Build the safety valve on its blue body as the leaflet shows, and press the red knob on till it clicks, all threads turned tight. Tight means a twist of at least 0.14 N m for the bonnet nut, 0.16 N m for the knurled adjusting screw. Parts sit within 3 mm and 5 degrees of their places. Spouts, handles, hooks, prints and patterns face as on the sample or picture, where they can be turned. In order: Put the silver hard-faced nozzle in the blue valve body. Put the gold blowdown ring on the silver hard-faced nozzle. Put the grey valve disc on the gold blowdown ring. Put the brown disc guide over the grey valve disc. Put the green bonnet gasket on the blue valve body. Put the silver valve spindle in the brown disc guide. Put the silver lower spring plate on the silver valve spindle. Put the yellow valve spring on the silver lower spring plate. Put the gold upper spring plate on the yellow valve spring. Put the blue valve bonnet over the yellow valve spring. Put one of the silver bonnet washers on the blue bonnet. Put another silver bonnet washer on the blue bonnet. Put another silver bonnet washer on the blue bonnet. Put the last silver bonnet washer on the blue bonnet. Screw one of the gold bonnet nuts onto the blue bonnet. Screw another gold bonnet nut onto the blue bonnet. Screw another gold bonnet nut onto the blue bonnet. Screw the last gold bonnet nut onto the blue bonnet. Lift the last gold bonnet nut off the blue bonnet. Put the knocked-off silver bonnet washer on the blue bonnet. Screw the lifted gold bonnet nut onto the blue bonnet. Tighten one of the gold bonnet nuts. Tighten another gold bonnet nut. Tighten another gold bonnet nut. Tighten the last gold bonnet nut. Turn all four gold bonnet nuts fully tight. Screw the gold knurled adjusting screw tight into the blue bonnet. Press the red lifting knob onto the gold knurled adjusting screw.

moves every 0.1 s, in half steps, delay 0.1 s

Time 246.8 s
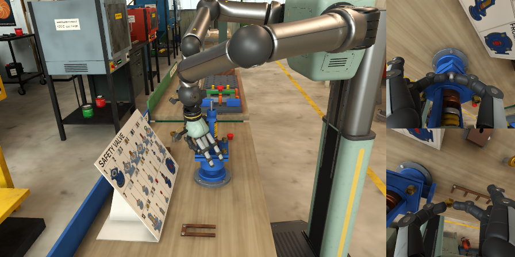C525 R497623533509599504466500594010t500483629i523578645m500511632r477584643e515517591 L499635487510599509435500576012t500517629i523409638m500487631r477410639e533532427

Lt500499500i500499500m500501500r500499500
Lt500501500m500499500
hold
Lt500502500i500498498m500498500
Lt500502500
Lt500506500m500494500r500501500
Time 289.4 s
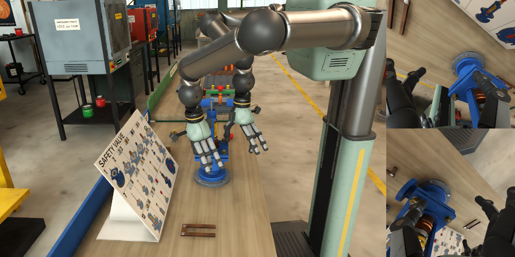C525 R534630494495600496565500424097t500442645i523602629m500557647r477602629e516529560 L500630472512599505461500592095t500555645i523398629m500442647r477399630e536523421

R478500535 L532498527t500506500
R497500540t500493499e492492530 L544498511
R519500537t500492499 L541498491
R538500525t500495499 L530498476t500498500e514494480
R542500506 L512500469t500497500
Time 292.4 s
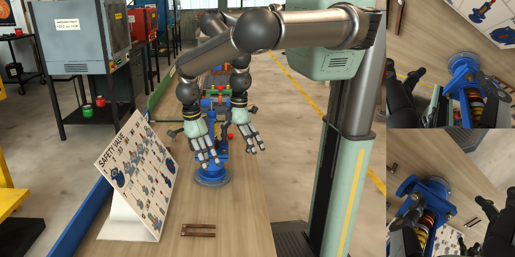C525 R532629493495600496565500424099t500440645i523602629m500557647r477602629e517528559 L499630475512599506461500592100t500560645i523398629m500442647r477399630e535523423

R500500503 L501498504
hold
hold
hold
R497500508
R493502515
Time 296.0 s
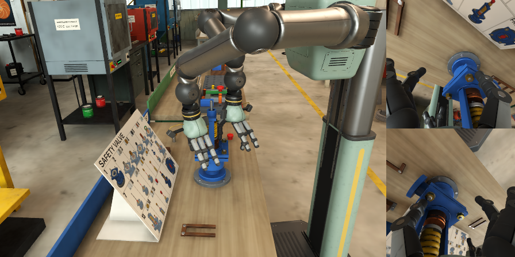C525 R528629500495600496565500424099t500441645i523602629m500557647r477602629e515527566 L499630475512599506461500592100t500560645i523398629m500442647r477399630e535523423

Rt500501500
hold
Rt500502500
hold
R501494504499498501500t500504500m500497500 L501496507500498500500t500497500m500503500r500499499
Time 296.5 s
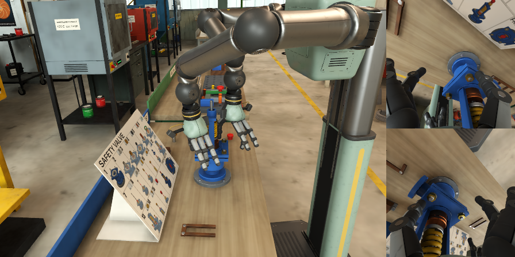C525 R528629500495600496565500424100t500439645i523602629m500557647r477602629e515527567 L499630475512599506461500592100t500560645i523398629m500442647r477399630e535523423

R503488506497496503500t500507500m500493500 L501494510501494499500t500493500m500507500
R503482506497494503500t500510500m500490500 L501494513500490497500t500490500m500510500
R501480504497494503500t500510500m500489499 L503494514499490499500t500490500m500511500
R498480507496492504500t500508501m500488495 L503492517500490500500t500492500m500511495
R498482513494488506500t500506500m500488490 L503492517501490499500t500494500m500512491
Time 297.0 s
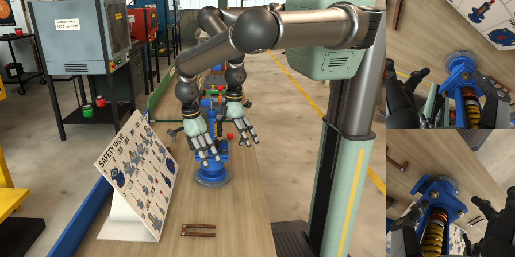C525 R528626501493600493568500426082t500448645i523602629m500548646r477602629e515525569 L499629477513599506456500590083t500552645i523398629m500451647r477399631e534523424

R495484515493486507500t500506498m500489487 L503494517501486499500t500494498m500511487
R494486517491486508500t500507495m500490489 L503498517501482499500t500493494m500510488
R493492518491486508500t500508491m500490493 L502500520501480499500t500492491m500510492
R494498520493486507500t500509488m500491497 L501500521501478499500t500491489m500510497
R493508518494488506500t500510488m500497499 L502500520501478499500t500491488m500503499
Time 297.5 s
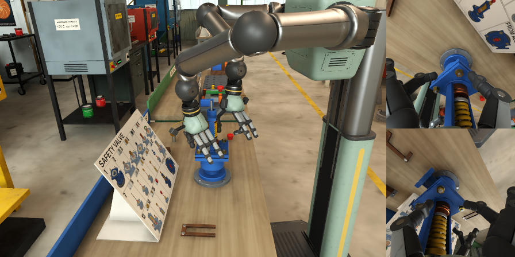C525 R526622504488598486576500435054t500458641i523602629m500530632r477602629e514522577 L499628482513599510443499582054t500542640i523398629m500470631r477399631e534525425

R493518515493490504500t500509492m500497500 L504502518503478497500t500491492m500504500
R495522515494490503500t500507496m500498500 L503504517503482497500t500493496
R495520515496490504500t500506499 L503506511501486499500t500494499
R496520513496494504500t500498504 L503508509500490500500t500499503
R500518506t500504501 L503510506500492500500t500500501i500502502m500504498r500499499
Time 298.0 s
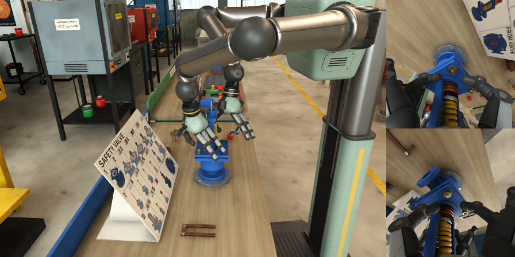C525 R524627508486597479583500444035t500471628i523602629m500524631r477602629e513525585 L499629486513598514429500571035t500529628i523398629m500476631r477399631e534528425

R501514501 L503508506500494500500t500497500i500500501m500501500r500497498
R501512501 L503508506501494499500m500499500
R501510501t500502499 L503506506501494499500m500498501r500498498
L503504503500496500500
Li500498498
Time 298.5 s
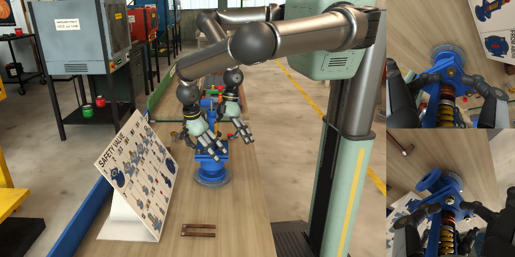C525 R524631509485596478583500444031t500474629i523602629m500524631r477602629e513529587 L499632488513598515425500566032t500526629i523399630m500477630r477398629e534530425

hold
hold
L501498501
hold
R501498499
L503498500
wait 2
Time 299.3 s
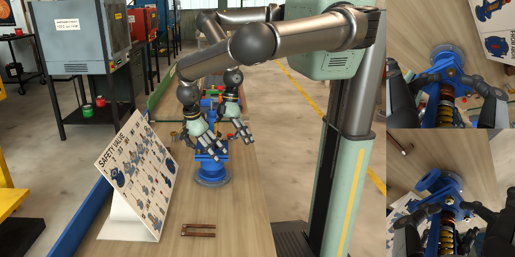C525 R524631509485596478583500444031t500475629i523602629m500524631r477602629e513529586 L499632488513598515424500565031t500525629i523399631m500476631r477397629e534531425

hold
R501504501t500502500m500497500 L500502500t500497500i500498498m500504500
R501508501t500504500m500495500 L500504500t500495500m500505500
R501510501m500495500 L503506500m500505500
R501510501t500504500m500495500 L503506500t500496500i500498498m500505500
R503508500t500503500m500495500 L503504500t500497500m500505500
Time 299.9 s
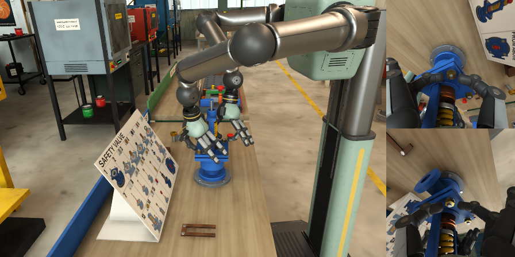C525 R523633509485596478583500444024t500478629i523602629m500519631r477602629e513530586 L499633487513598515424500566023t500522629i523399631m500481631r477397629e534531425

R503504500t500503500m500495500 L501502501t500497500m500505500
Rt500503499m500495500 Lt500497500m500505500
Rt500504499m500495500 Lt500496500m500505500
Rt500504500m500495500 Lt500497498i500498498m500506497r500501501
R501500501500502500500t500503498i500500501m500493496r500499501 L501498501500502500500t500489493i500501500m500518488r500505504
R501500501500516500500t500511492i500498502m500481486r500495504 L501500501500514500500t500482487i500503503m500528477r500506505
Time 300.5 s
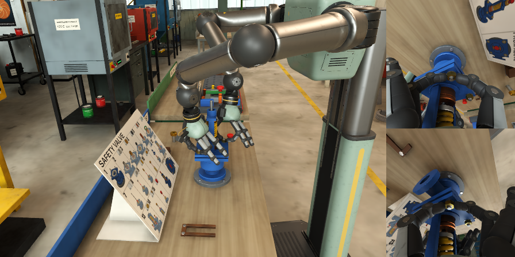C525 R524634509485596478583500444014t500482629i523602629m500513631r477602629e513531586 L499634487513598515424500565014t500518630i523400632m500487631r477397629e534532425

R503500500500530500500t500519486i500494505m500471475r500494505e497502483 L500498500500526500500t500480485i500505504m500531473r500506505
R503498500500536500500t500521485i500494505m500470474r500494505 L500498500500532500500t500478485i500505504m500533473r500506505
R503498500500538500500t500522485i500494505m500468474r500494505 L500498500500534500500i500506504m500533472r500506505
R501498501500540500500i500494505r500493505 L501498501499534501500r500507505e487484527
R500498500500536500500t500522484i500493505r500493505 L501500501499534501500t500478484i500504503r500507504
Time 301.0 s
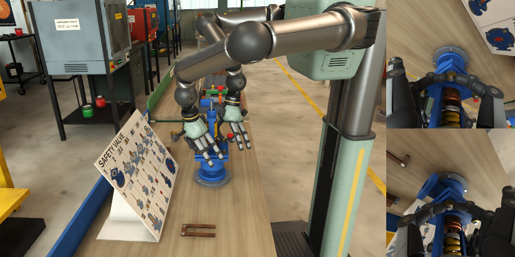C525 R524634509480596483566500425011t500483629i523597634m500511630r477596635e513532581 L499634487516598512441500581012t500517629i523407637m500487631r477406636e532530429

R501498501500522500500i500493504r500493504 L501500501500534500500i500505503r500505503
Ri500493504m500468473r500493504 L501500501500532500500r500506503
Ri500493504r500493504 L501500501500524500500i500502501r500507504
Ri500493504r500493504 L501500501500516500500i500502501
Ri500493504r500493503 L501500501500512500500i500503501r500506503
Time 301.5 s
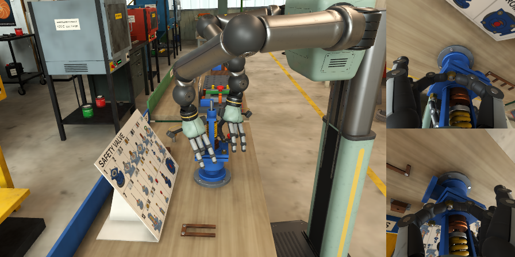C525 R523634509478596486552500415010t500483629i523587640m500512630r477585641e514533578 L499634487518598507466500594012t500517629i523414642m500487631r477415642e530527434

Ri500493503 L501500501500512500500
L501500501500512500500i500503502
L501500501499512501500i500504502r500502501
L501500501499512501500
L501500501500512500500i500501500
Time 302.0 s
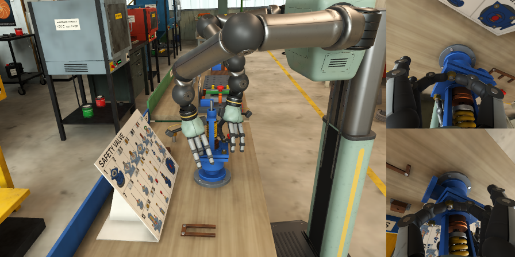C525 R523634509478597486552500415010t500483629i523578645m500512630r477578645e514533578 L499634487519598505476500597012t500517629i523418644m500487631r477421645e529526436

L501500501500512500500i500501500
L501500501500512500500i500502501
L501500501500512500500
L501498501500498500500
hold
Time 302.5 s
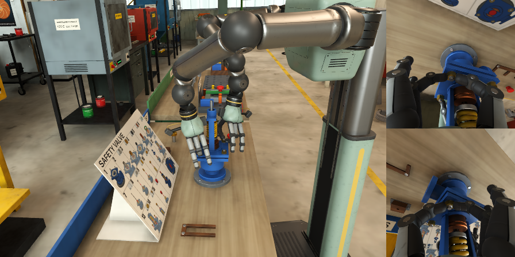C525 R523634509478597486552500415010t500483629i523577645m500512630r477578645e514533578 L499634487519598503486500599012t500517629i523422645m500487631r477422645e529525438

hold
hold
hold
R501498501500508500500 L501498501500506500500
R501498501500514500500 L501498501500512500500
L501498501499514501500
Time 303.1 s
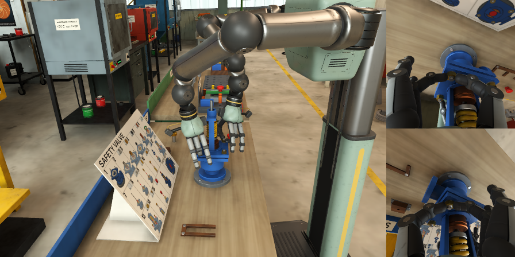C525 R523634509477597487550500414010t500483629i523577645m500512631r477578645e514533578 L499634487520598504484500599012t500517629i523422646m500487631r477422645e529525437

L501498501499512501500
L501498501500510500500
R501498501500502500500 L501498501500510500500
L501498501500508500500
hold
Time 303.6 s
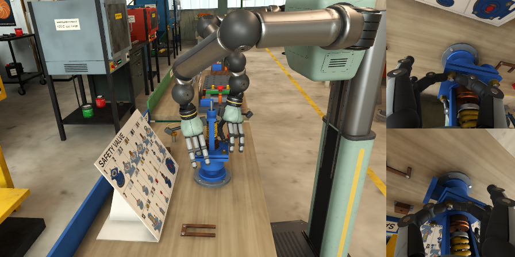C525 R523634509477597488547500412010t500483629i523577645m500512631r477578645e514533577 L499634487519598501494500600012t500517629i523422646m500487631r477422645e528524439

hold
Rt500517488m500474480
Rt500506497m500489495
Rt500499500m500499500
Rm500501500
Rt500499500
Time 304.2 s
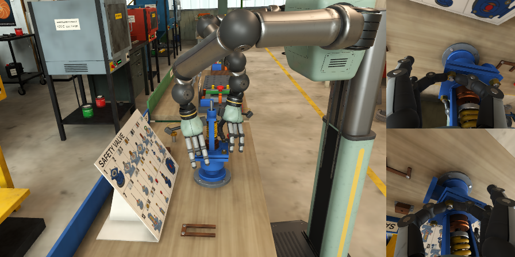C525 R523634509477597488547500412012t500483629i523577645m500512631r477578645e514533577 L499634487520598501495500600012t500517629i523422646m500487631r477422645e528524439

Rt500499500m500501500
Rt500497500i500502499m500503500r500502499
Rt500493500i500509495m500508500r500509496
Rt500490500i500513493m500511499r500513493
Rt500495500i500518490m500507499r500514492
Ri500513492r500513491
Rt500501500i500510493r500511492
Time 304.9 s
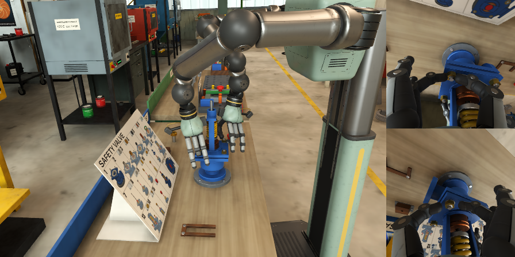C525 R523634509477597488547500411030t500475629i523590638m500522631r477590639e514533577 L499634487520598501495500600012t500517629i523422646m500487631r477422645e528524439

R501500501500496500500i500505495r500508493
R501500501500474500500i500504497r500505496
R503498503499450501500i500504496
R501498504499438501500r500502499
R501498504500432500500i500503497e498484544
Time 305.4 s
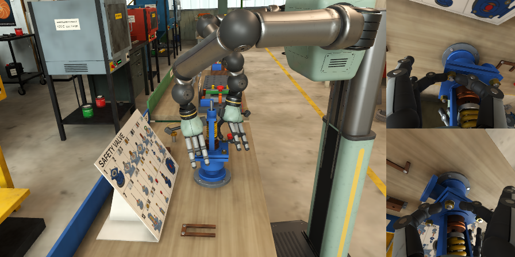C525 R524634509479597484562500422030t500475629i523599632m500523630r477602630e514533581 L499634487520598501495500600012t500517629i523422646m500487631r477422645e528524439

R500498503500428500500
R501498501500430500500
R500498503500432500500
R500498503499440501500
R501498501499462501500
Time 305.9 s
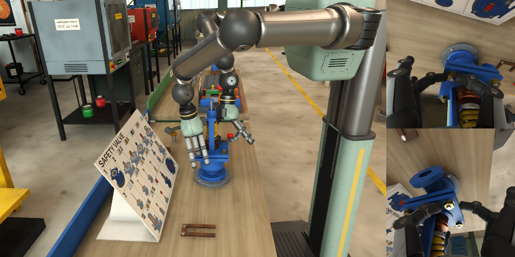C525 R524634509495596474598500480030t500476629i523602629m500523630r477603629e514529591 L499634487520598501495500600012t500517629i523422646m500487631r477422645e528524439

R501500501500486500500
hold
hold
R503498500t500502500m500499500
Rt500505500m500495500
R503500500
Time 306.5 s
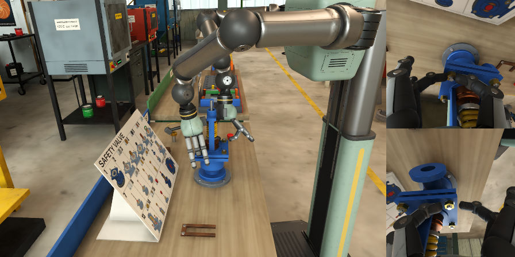C525 R524634509498596474600500492029t500476629i523602629m500523630r477603629e514529592 L499634487520598501495500600012t500517629i523422646m500487631r477422645e528524439

Rt500504500m500495500
Rt500503500m500495500
Rt500498500m500495500
Rm500495500
Rm500495500
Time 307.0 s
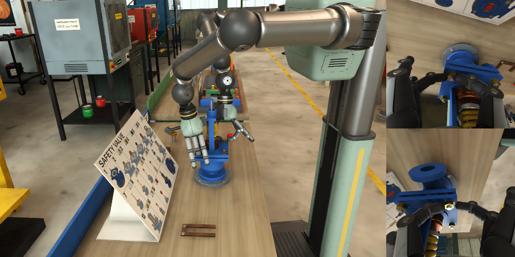C525 R524634509497596474600500491018t500480629i523602629m500516630r477603629e514529591 L499634487520598501495500600012t500517629i523422646m500487631r477422645e528524439

Rm500495500
Rm500495500
Rt500504499m500496498
Rt500512495i500496504m500487491r500497502
Rt500519490i500494505m500476481r500495505
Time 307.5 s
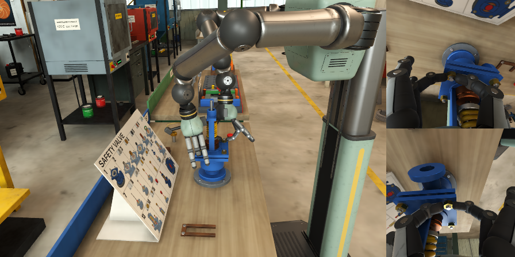C525 R524634509498596474600500492013t500479629i523602629m500510631r477603629e514529591 L499634487519598501495500600012t500517629i523422646m500487631r477422645e528524439

Rt500522485i500494505m500470473r500494505
Rt500521486i500494505r500494505 Lm500533470
Rt500522486i500494505m500468472r500494505
Ri500493505r500493505
Rt500522485m500467471r500493505
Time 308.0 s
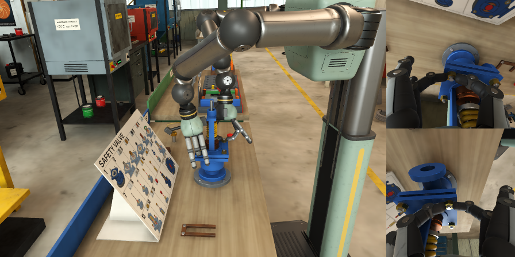C525 R524634509497596474600500492011t500482629i523594637m500511631r477594636e514529591 L499634487520598501495500600012t500517629i523422646m500487631r477422645e528524439

hold
Ri500496502r500496503
Ri500495503
Ri500495503r500499500
Ri500495503r500501499
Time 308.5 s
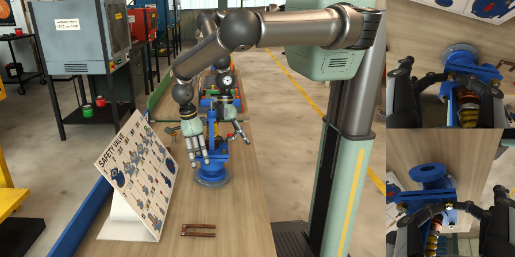C525 R524634509497596474600500492011t500482629i523585642m500511631r477587641e514529591 L499634487520598501495500600012t500517629i523422646m500487631r477422645e528524439

hold
R501500499500502500500
R501500499500514500500
R501500499499526499500e499502496
R501500499499532499500
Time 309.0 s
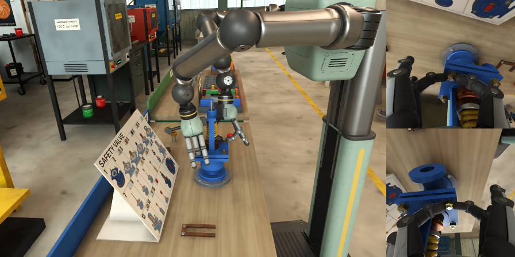C525 R524634509496596474599500485011t500482629i523582644m500511631r477584643e514529591 L499634487520598501495500600012t500517629i523422646m500487631r477422645e528524439

R501500499500532500500
R501500499500524500500
R501498501500496500500 L501498501500500500500
hold
hold
